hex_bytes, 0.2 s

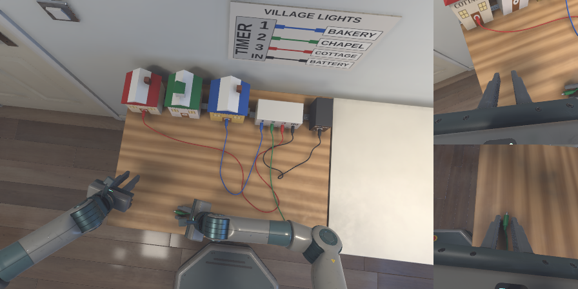R -154 1149 -26, -54 83 14, 25 0 97, 25. L -315 1055 99, 18 86 48, 93 0 -36, 28. Base. Camera 1166, -2 98 20, 100 2 0

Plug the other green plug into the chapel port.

7FE7F77FA8067FA800FF7800800800800800800C83800800800
